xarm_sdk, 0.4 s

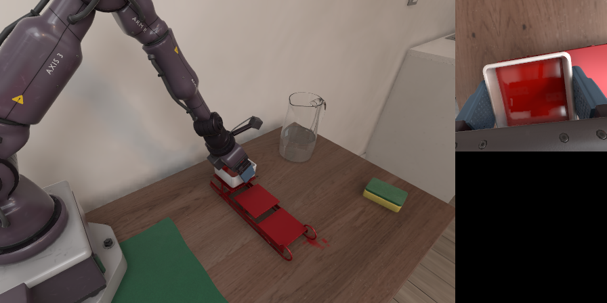R 448 -7 879, 46 2 -89, 4 -100 0, 86. Camera 122 -410 1320, 47 64 -61, 80 -59 0
arm.set_servo_cartesian([447.7, -7.5, 878.7, -180.0, -27.4, 2.0])
arm.set_gripper_position(774)

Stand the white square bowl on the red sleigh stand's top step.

arm.set_servo_cartesian([447.4, -7.4, 869.0, -180.0, -27.4, 2.0])
arm.set_gripper_position(687)
